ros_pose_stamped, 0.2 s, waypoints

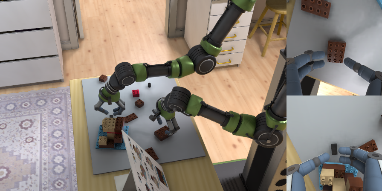R 665 -143 34, 0 0 -100, -100 7 0, 19, tips 0 -19 129, 12 17 130, -12 17 131. L 455 -1 51, 0 0 -100, 43 -90 0, 40, tips 0 30 130, 12 -28 131, -12 -28 131. Base. Camera 733 989 1200, -14 -72 -68, -98 19 0
right_pose: {position: {x: 0.6652, y: -0.1429, z: 0.0337}, orientation: {x: 0.680, y: -0.733, z: 0.000, w: 0.000}}
right_gripper: {position: 0.0189}
right_thumb: {thumb_x: 0.0000, thumb_y: -0.0186, thumb_z: 0.1293}
right_index: {index_x: 0.0115, index_y: 0.0174, index_z: 0.1304}
right_middle: {middle_x: -0.0115, middle_y: 0.0173, middle_z: 0.1305}
left_pose: {position: {x: 0.4548, y: -0.0005, z: 0.0511}, orientation: {x: -0.975, y: -0.220, z: 0.000, w: 0.001}}
left_gripper: {position: 0.0404}
left_thumb: {thumb_x: 0.0000, thumb_y: 0.0296, thumb_z: 0.1298}
left_index: {index_x: 0.0115, index_y: -0.0279, index_z: 0.1307}
left_middle: {middle_x: -0.0115, middle_y: -0.0279, middle_z: 0.1306}
base: {forward: 0.0000, left: 0.0000, turn_left: 0.000}

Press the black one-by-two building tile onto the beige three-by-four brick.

right_pose: {position: {x: 0.6654, y: -0.1423, z: 0.0268}, orientation: {x: 0.679, y: -0.734, z: 0.000, w: 0.001}}
right_gripper: {position: 0.0195}
right_thumb: {thumb_x: 0.0000, thumb_y: -0.0190, thumb_z: 0.1298}
right_index: {index_x: 0.0115, index_y: 0.0178, index_z: 0.1307}
right_middle: {middle_x: -0.0115, middle_y: 0.0173, middle_z: 0.1308}
left_pose: {position: {x: 0.4550, y: -0.0004, z: 0.0511}, orientation: {x: -0.976, y: -0.220, z: 0.000, w: 0.001}}
left_gripper: {position: 0.0408}
left_thumb: {thumb_x: 0.0000, thumb_y: 0.0296, thumb_z: 0.1299}
left_index: {index_x: 0.0115, index_y: -0.0286, index_z: 0.1310}
left_middle: {middle_x: -0.0115, middle_y: -0.0286, middle_z: 0.1309}
base: {forward: 0.0000, left: 0.0002, turn_left: 0.000}
